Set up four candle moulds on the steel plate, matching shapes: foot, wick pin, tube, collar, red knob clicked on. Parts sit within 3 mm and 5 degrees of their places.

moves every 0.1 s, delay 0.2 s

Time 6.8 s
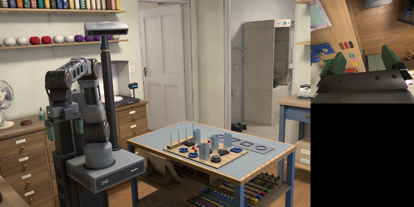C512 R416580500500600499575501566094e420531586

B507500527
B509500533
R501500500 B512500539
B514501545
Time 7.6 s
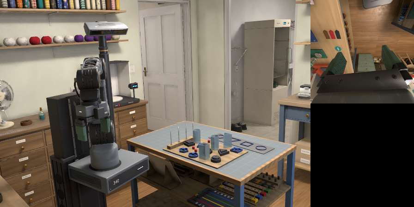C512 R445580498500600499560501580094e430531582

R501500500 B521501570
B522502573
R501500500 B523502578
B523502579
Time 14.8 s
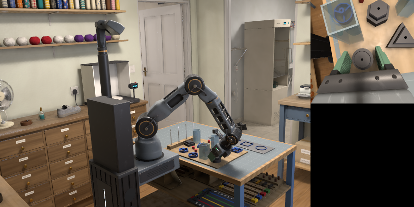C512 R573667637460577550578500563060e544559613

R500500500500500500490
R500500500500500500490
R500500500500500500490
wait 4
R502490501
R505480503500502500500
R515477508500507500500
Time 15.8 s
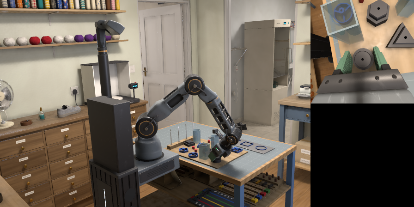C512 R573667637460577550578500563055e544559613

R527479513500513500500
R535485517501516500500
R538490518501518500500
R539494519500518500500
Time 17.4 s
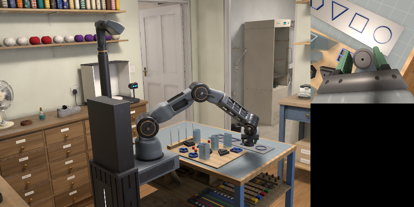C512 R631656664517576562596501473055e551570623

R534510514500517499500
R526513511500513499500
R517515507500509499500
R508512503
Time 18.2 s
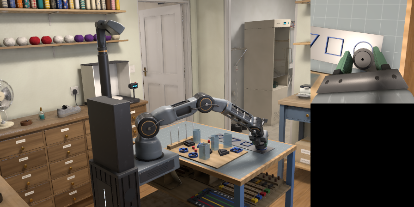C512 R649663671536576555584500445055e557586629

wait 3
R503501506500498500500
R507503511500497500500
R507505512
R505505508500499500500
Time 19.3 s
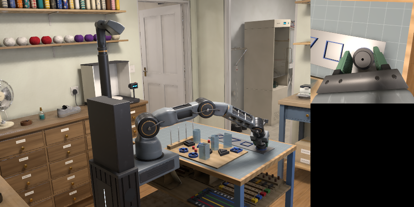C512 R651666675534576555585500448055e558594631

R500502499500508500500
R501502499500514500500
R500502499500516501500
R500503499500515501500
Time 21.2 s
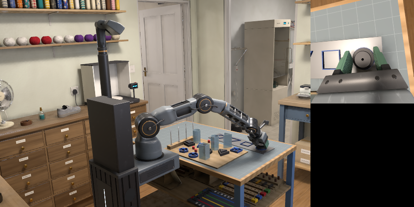C512 R652667675547576545569500428055e556588633

hold
hold
hold
R499489500
R497477500500499500500
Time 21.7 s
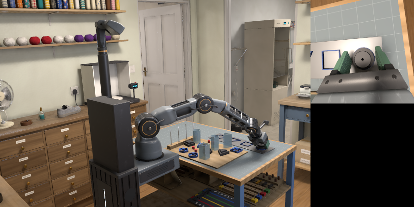C512 R652667675547576545569500428064e556588633

R487465502499496500500
R476462503499492501466
R464463505499488502500
R455469506499485502500
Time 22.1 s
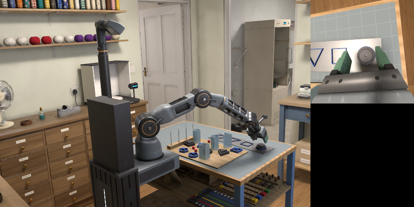C512 R647654676544576547573500432064e552576633

R448476508498483502500
R446481508498482502500
R446485507498481502500
R445488507498481501500
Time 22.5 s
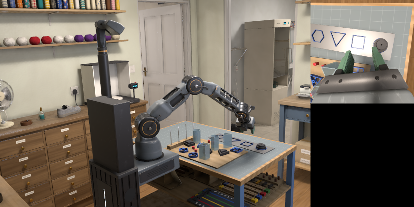C512 R629644678533578553585500448045e544562632

R446491507498481501500
R447493507498481501500
R447494506498480501500
R448495506497481501500
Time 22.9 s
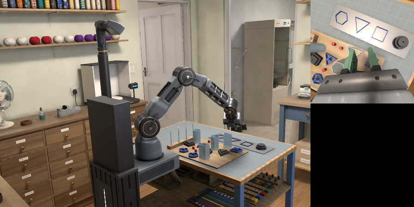C512 R606639681517580557596499473030e533550631

R450496505497481501500
R451497506498480501500
R453497505498480501500
R453497505498481500500
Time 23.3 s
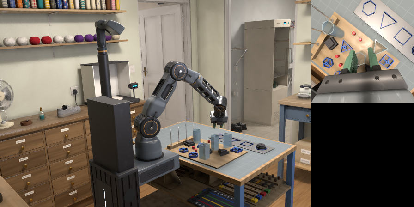C512 R585637684501582557600499500030e523543630

R454498504498481500500
R456498504498481500500
R457499504498481500500
R458499504498481500500
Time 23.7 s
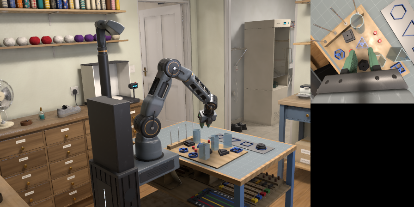C512 R563635686484584551595499531030e513538631

R459499503499481500500
R462499503499481500500
R462499503499481499500
R463500503498481499500
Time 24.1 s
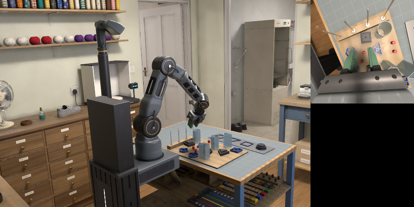C512 R547635688473585544585499553030e508536631

R464501503499481499500
R465502502499481499500
R466503502499482499500
R469505502499483499500
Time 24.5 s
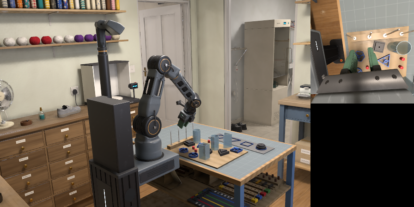C512 R531635689463587533566499575030e503534631

R477508501499487500500
R485510501500491500500
R492508501500495500500
R497505500
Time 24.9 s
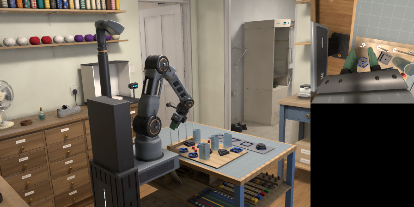C512 R519638690458588523548500588030e500534633

hold
hold
hold
R501508502
R501515504
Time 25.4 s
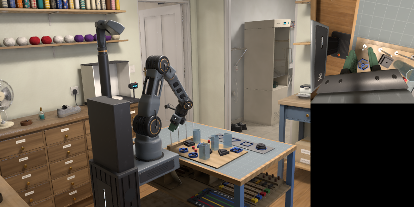C512 R518640690458588522545500589030e500535635

R501518503
R500515501
R500509500
R500504500
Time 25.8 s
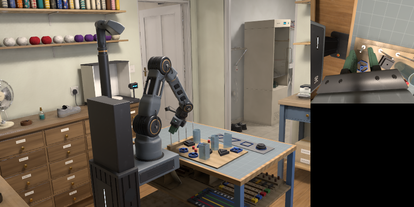C512 R518645691457588522545500589030e503536638

hold
hold
hold
R500500500500500500470
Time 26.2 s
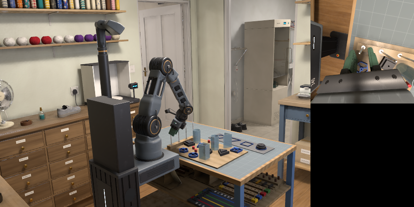C512 R518648691458588522545500589030e505537640

hold
hold
hold
hold
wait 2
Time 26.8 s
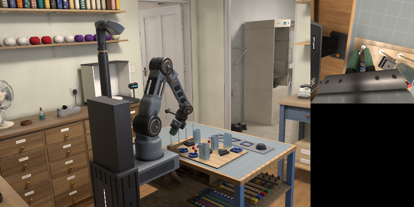C512 R518648691458588522545500589010e505537640

hold
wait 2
R500488500
R501476500500501500500
R507470499500504500500
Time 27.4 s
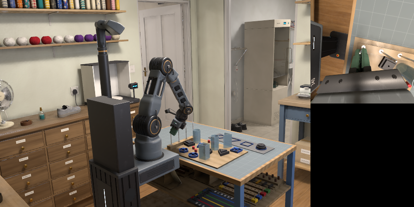C512 R518647691458588522545500589003e504537639

R515470498500509500500
R525474497500514500500
R531480496500517500500
R534485496500518500500
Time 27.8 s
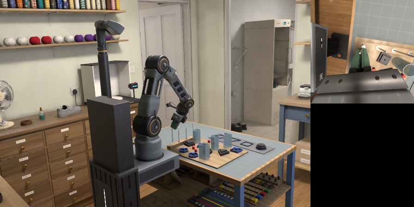C512 R522636691459588525551500586003e500534633

R535488495500519500500
R536491495500519500500
R537493495500519500500
R538494495500519500500
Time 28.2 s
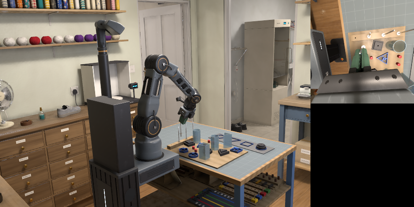C512 R536629689467588535572500569003e500533628

R538494495500519500500
R539494494500518500500
R540495494500519500500
R542496494500519499500
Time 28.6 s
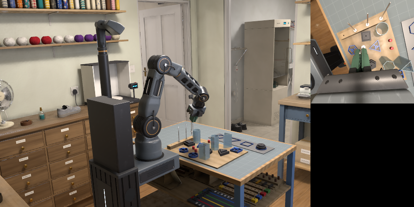C512 R552626686477587543589500546003e503534628

R543497494500519499500
R543497493500519500500
R544497492500519500500
R545498492499518500500
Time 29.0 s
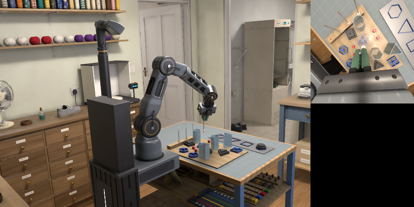C512 R570624684490587548598500520003e509536628

R546499492499519500500
R547499492500519499500
R549499491500519499500
R550501491500519500500
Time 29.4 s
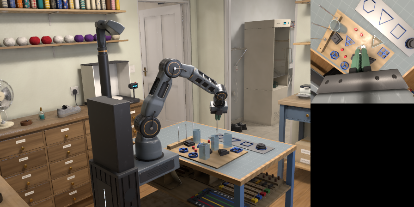C512 R592623679505588548599501488003e520540628

R551502491500519500500
R552503490500519499500
R552505490500519499500
R554509490500519499500
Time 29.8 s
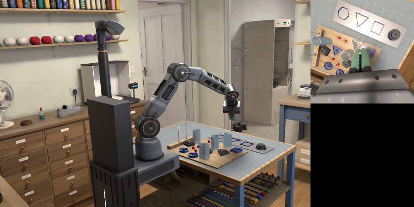C512 R610623676516588545594501465003e528546629

R553514491499518500500
R548520491499516500500
R541526492500514499500
R527528495500509499500
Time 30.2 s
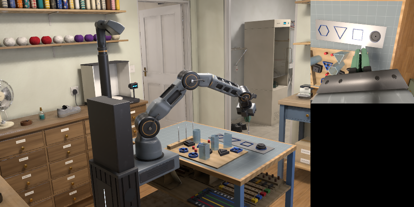C512 R633627671528588539580501441003e540557630

R513525498500505499500
R504516500
R501507500
hold
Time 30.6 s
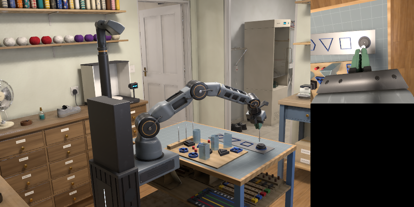C512 R645638669534588534571500429004e549570631

hold
hold
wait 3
R503501504
R507502507
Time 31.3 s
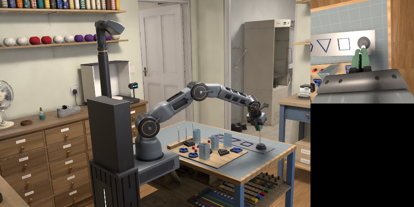C512 R646640669534588534571500429004e550571631

R507504507
R505503504
R502503502
R501504501
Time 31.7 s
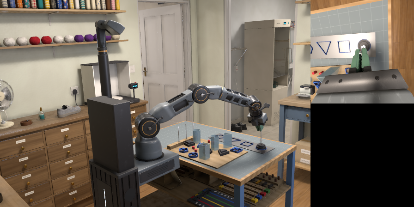C512 R648641671534588534571500429004e551574632

R500507500
R500508500
R500510500
R500510500
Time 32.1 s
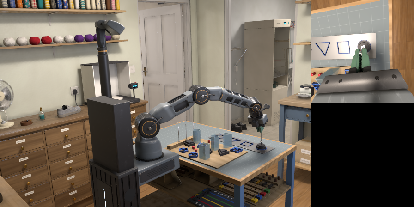C512 R648643671534588534571500429004e552576633

R500508500
R500505500
hold
hold
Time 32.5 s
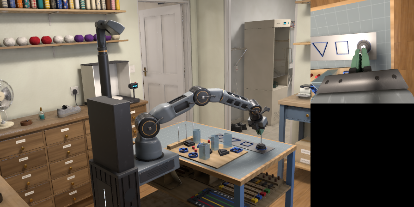C512 R648647671534588534571500429004e553578633

hold
R500500500500500501513
hold
hold
hold
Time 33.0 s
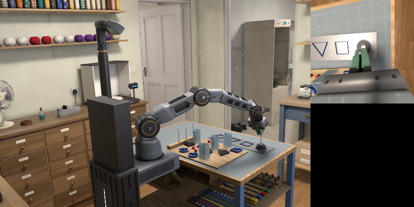C512 R648647671534588534571500429004e553578633

hold
hold
hold
hold
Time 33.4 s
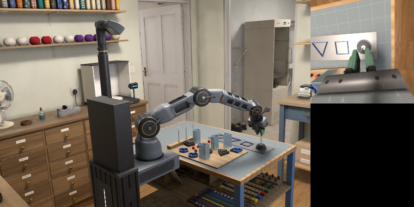C512 R648647671534588534571501429017e553578633

R499489500
R496478499500498500500
R485475497500494499500
R473480495500490499540
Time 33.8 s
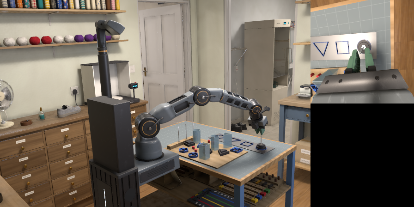C512 R648644671534588534571500429017e553578633

R462488494500485500540
R455495493500482500540
R453502492501481500540
R452506492501481500540
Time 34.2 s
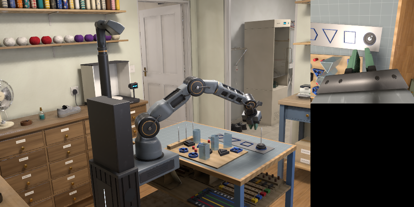C512 R635637669528588539582500443018e546564630

R452509491501481500537
R452511491500480500500
R453515492500480500500
R454521492501481501500
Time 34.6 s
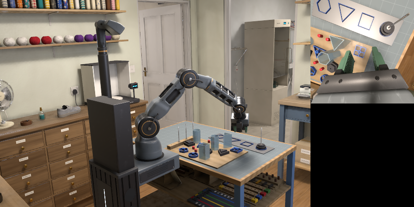C512 R615640666517587547594499467054e537553627

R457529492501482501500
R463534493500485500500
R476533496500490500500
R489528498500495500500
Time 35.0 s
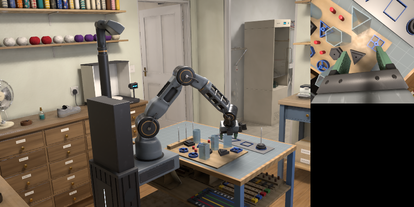C512 R596650662504587550600499494069e533549625

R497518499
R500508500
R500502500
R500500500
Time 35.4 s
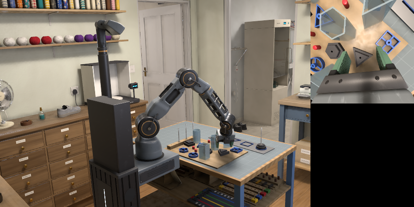C512 R592660662501587550600499501069e537552625

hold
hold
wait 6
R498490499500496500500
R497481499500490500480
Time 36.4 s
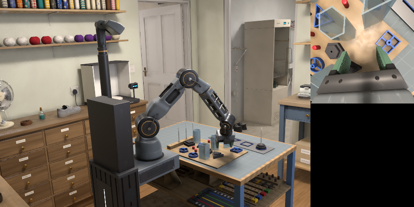C512 R592660662501587550600499501069e537552625

R494478497501482500500
R492483496501475501500
R490488495501471501500
R489492495501470501500
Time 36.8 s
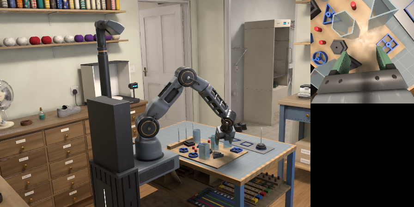C512 R590654661494586550599499515069e534550624

R489494495501469501500
R490496495501469501500
R490498494501470501500
R490499493501469501500
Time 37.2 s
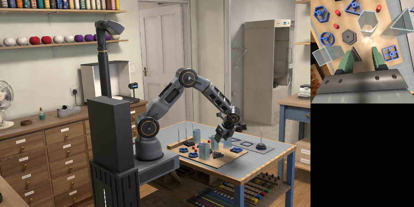C512 R585649658469586541579499561049e537552625

R491500493500469502500
R491501493500469502500
R491501493500469502500
R491502493500470501500
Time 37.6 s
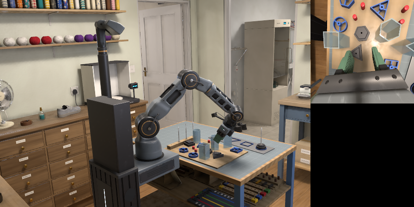C512 R582649656454585526549500587049e539555627

R492503493500470501500
R492504492500470502500
R493506492500470502500
R494509493500473501500
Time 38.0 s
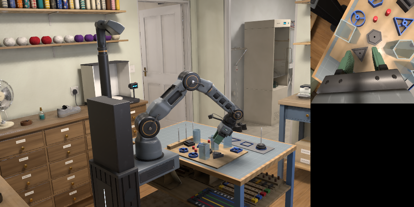C512 R578650653446584503506500600049e540557632

R495513495500479501500
R497515497500486501500
R499512498500493500500
R499506499
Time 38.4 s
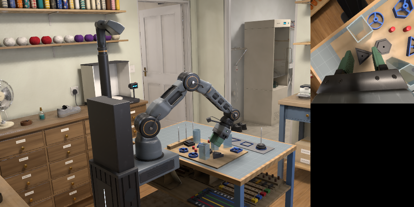C512 R575655650447582480464500593049e540560637

hold
R500500500500500500500
hold
hold
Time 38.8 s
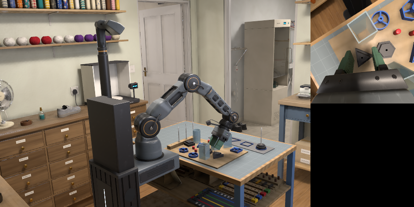C512 R575657650448583478461500592049e540560637

R500508501
R500516501
R500518501
R500515500
R500509500
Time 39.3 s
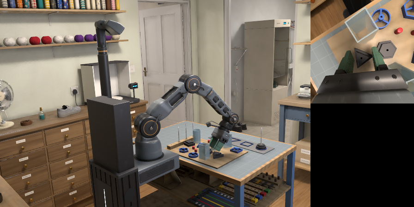C512 R575660650448582478461500592049e542562638

R500503500
hold
hold
R500500500499500500460
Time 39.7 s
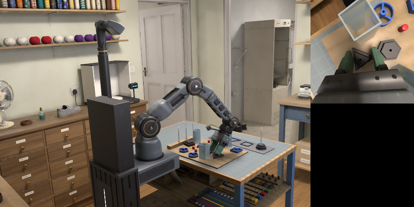C512 R575665650448582478461500592049e543564638

R500500500499500500460
R500500500500500500460
hold
R500500500500500500460
R500500500500500500490
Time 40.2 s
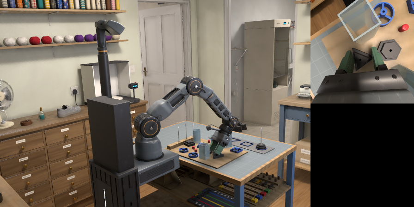C512 R575665650448582477461500592043e543564638

R500500500500500500490
R500500500500500500490
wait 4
R500489500
R501476502500501500500
R504462507500506500500
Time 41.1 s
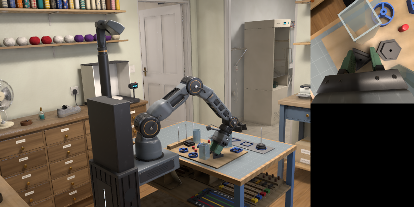C512 R575665650448582478461500592040e543564638

R508455513500513500500
R513457521500521500500
R517464527500527501500
R519473531500531501500
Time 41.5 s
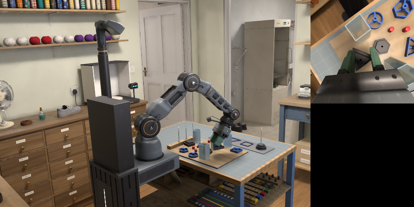C512 R576650653446583482470501595040e539558636

R520482531500532500500
R519488530500531500500
R520492530501531500500
R521495530501531500500
